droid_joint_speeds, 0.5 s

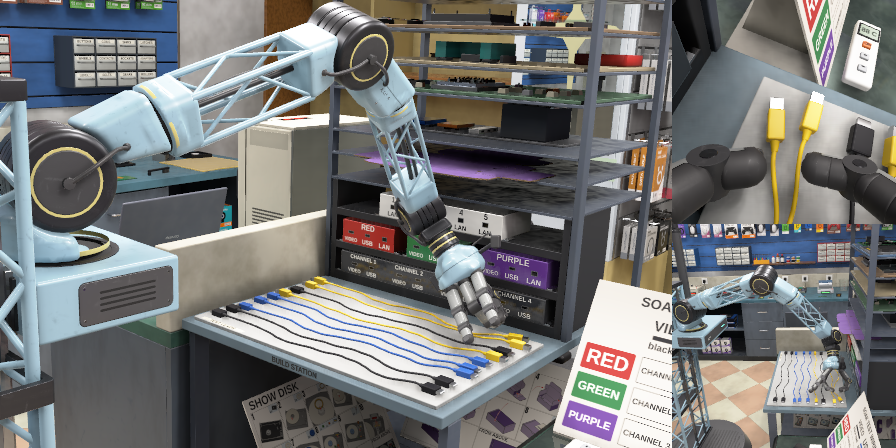R joints 14 65 20 80 101 -60 28, 872 -202 39, 12 -67 -73, -93 -34 16, 22, tips 0 -24 158, 30 125 157, 0 22 160, -30 123 158. Torso joints 630. Base. Camera -443 -998 579, 71 67 -23, 69 -72 3

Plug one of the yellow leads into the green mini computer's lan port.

[-0.04, -0.29, -0.10, 0.57, -0.52, 0.26, 0.23, 0.85, 0.000, 0.000, 0.000, 0.000, 0.000, 0.000, 0.000, 0.000, 0.000, 0.000, 0.000, 0.000, 0.000, 0.000, 0.000, 0.000]
